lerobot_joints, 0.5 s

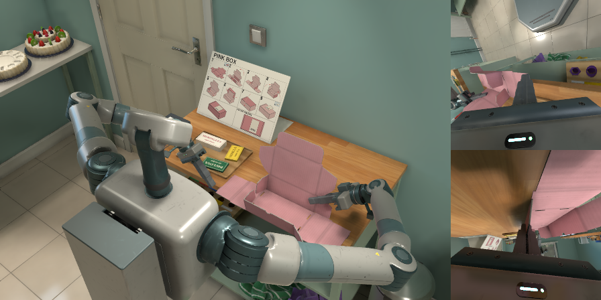R joints 59 43 -70 78 126 -66 -67, 630 -136 49, -13 84 -53, -97 0 23, 3. L joints 83 66 -109 113 115 -42 23, 494 233 38, -1 -64 -77, 8 77 -64, 0. Torso joints 711. Base. Camera -467 -660 1301, 59 49 -64, 61 -79 -5
{"right_j1.pos": 58.7, "right_j2.pos": 42.7, "right_j3.pos": -70.2, "right_j4.pos": 78.2, "right_j5.pos": 126.3, "right_j6.pos": -65.7, "right_j7.pos": -67.1, "right_grip.pos": 2, "left_j1.pos": 83.4, "left_j2.pos": 65.5, "left_j3.pos": -109.4, "left_j4.pos": 113.1, "left_j5.pos": 114.7, "left_j6.pos": -42.1, "left_j7.pos": 22.9, "left_grip.pos": 0, "t1.pos": 710.9, "forward.pos": 0.0, "left.pos": 0.0, "turn_left.pos": 0.0}

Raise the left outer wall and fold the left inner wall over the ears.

{"right_j1.pos": 57.5, "right_j2.pos": 44.4, "right_j3.pos": -69.6, "right_j4.pos": 82.1, "right_j5.pos": 124.1, "right_j6.pos": -62.0, "right_j7.pos": -68.9, "right_grip.pos": 0, "left_j1.pos": 82.4, "left_j2.pos": 62.5, "left_j3.pos": -111.8, "left_j4.pos": 113.1, "left_j5.pos": 112.3, "left_j6.pos": -36.9, "left_j7.pos": 30.0, "left_grip.pos": 12, "t1.pos": 710.9, "forward.pos": 0.0, "left.pos": 0.0, "turn_left.pos": 0.0}
